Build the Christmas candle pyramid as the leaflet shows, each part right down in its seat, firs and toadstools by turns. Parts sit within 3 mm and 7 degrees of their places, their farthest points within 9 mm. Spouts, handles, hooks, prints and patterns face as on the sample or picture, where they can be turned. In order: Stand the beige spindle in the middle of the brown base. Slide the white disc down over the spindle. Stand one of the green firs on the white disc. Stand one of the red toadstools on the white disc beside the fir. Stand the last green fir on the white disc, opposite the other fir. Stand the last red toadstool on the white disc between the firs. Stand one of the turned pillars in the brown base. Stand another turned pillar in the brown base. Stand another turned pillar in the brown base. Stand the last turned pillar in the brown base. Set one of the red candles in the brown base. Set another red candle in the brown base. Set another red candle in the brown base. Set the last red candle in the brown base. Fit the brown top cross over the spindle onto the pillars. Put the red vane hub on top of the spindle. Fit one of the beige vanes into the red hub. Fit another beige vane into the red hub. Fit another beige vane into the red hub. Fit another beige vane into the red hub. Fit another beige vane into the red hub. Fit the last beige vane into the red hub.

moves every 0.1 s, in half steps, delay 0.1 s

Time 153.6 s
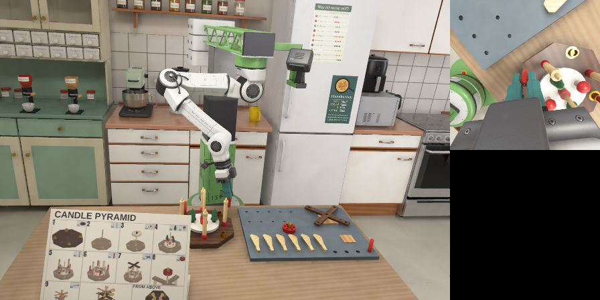C521 R517675570525597492472500404012e448569621

R473538518e487554545
R490532506
R498518501
hold
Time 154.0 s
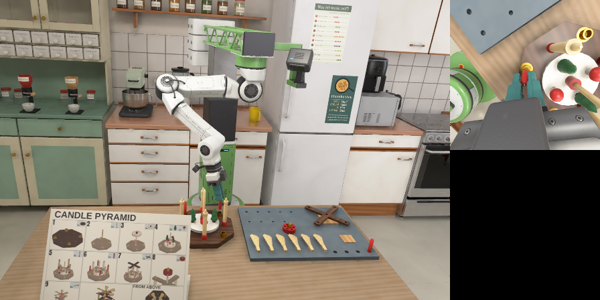C521 R512682573525597493474500404012e447577627

hold
R500508500
R500516500499500498500
R500518500e498526513
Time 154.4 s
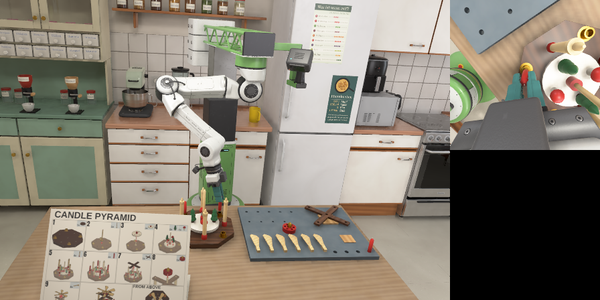C521 R512684573525597493474500404012e447579627

R500518500e498534517
R500520500e500538516
R500522500e502540515
R501524502
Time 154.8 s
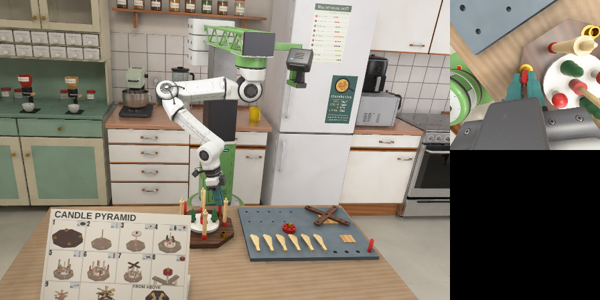C521 R512687573526596492474499404012e447586630

R501524502
hold
R499514503
hold
hold
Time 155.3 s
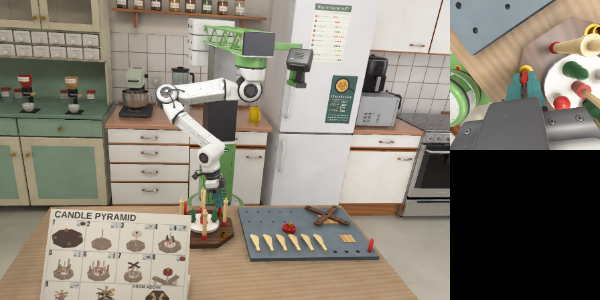C521 R512689573526596492474499404012e447588631

R501510502
R500506500
R500504500
R500500500500500500513
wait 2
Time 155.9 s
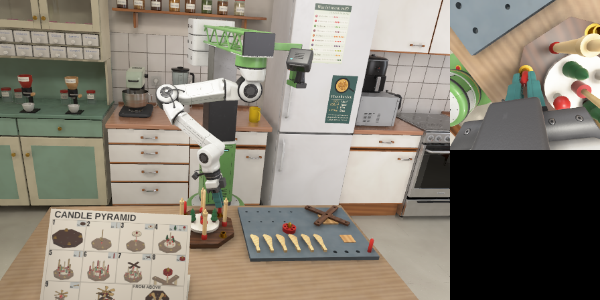C521 R512689573526596492474499404012e447588631

hold
hold
hold
R500496500
R500486500
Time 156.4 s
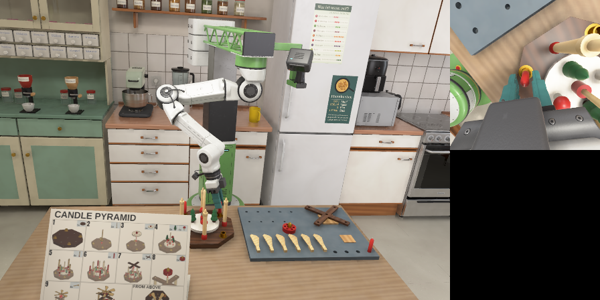C521 R512689573526596492474499404025e447588631

R500472500
R502448499
R505432497
R523440489500504500500
